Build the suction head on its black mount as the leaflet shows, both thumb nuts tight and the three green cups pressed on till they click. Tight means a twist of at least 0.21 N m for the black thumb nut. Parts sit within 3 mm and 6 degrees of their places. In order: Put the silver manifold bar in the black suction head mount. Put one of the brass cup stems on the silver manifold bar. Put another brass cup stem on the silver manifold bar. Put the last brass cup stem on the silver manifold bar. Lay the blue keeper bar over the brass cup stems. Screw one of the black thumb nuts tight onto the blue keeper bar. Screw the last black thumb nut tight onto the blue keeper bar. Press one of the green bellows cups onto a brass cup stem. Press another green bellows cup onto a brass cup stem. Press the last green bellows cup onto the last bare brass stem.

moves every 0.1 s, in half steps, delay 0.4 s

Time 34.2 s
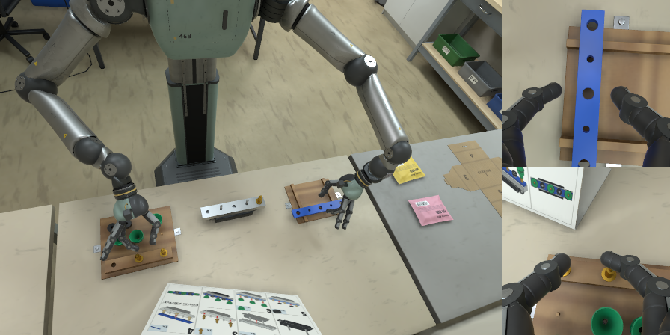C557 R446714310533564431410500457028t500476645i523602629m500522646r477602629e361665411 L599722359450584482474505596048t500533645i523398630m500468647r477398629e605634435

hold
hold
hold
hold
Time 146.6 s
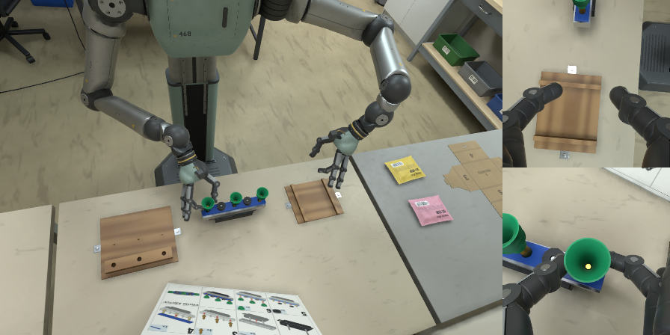C557 R494713348546565440421499439030t500477643i523586642m500524645r477579645e388689426 L580684378450584480472505596046t500532645i523397629m500469647r477398629e619618465

R499496502t500499500m500499500
Rt500499500m500500499
R497488501t500495500i500499501m500503499r500502499
R497474501t500490501i500508495m500507500r500512493
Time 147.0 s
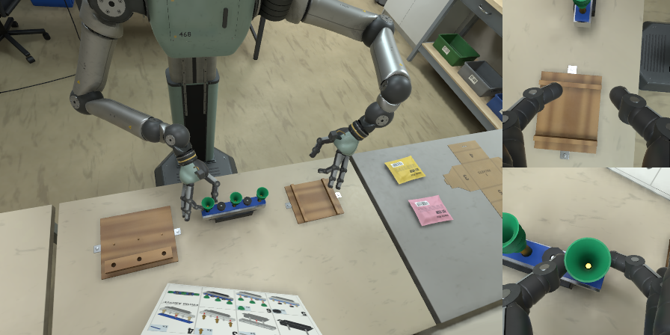C557 R494713348545567441421499438034t500475643i523586642m500527646r477579645e387688423 L580684377450584481472505596046t500532645i523397629m500469647r477398629e619618466

R492456500t500490501i500510493m500508500r500517490
R475442492t500493501i500507495m500505500r500517489
R457436482i500509492r500511492
R439446475i500508493m500500501r500506495e573530529
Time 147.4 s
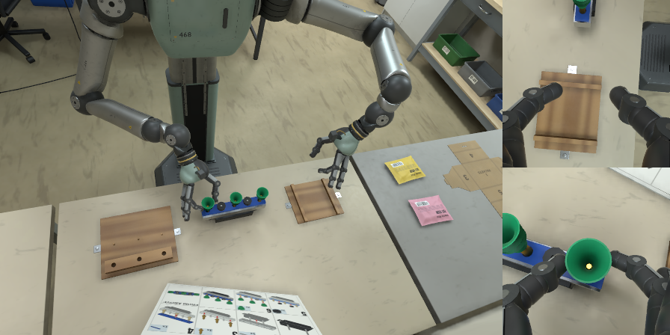C557 R494712348545567441421499438039t500472643i523587641m500529646r477580645e388688423 L580684377450584480472505596046t500532645i523397629m500469647r477398629e619618466

R428460469e556514495
R419462464r500504496e510490449
R414460460i500503498e445458416
R410456459i500503497r500504496e421444417
